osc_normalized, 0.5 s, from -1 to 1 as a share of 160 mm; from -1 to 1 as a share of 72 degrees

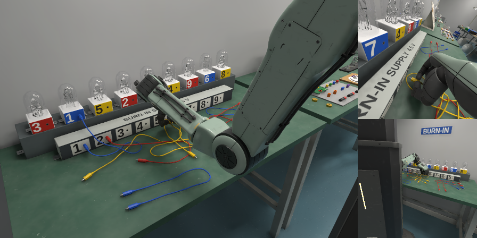R 505 -348 24, 25 -16 -95, -54 -84 0, 0, tips 23 42 128, 25 65 131, 8 55 75, -14 52 67. Base. Camera 136 427 554, 34 -79 -51, -92 -39 0

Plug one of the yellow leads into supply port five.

[0.000, 0.000, 0.000, 0.000, 0.000, 0.000, 1.00, -0.011, -0.057, 0.032, -0.013, 0.050, 0.038, 0.000, 0.000, 0.000, 0.000, 0.000, 0.000, 0.000, 0.000, 0.000]
